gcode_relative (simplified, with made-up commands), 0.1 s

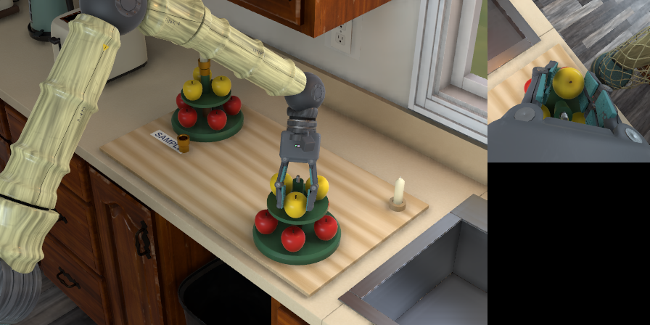R 665 -466 1056, -50 -21 -84, -39 92 0, 49. Camera -479 -1105 2112, 67 45 -59, 55 -84 -2

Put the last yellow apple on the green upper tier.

G91 G1 X0.1 Y-0.2 Z-0.9 A0.0 B0.0 C0.0 S64.1
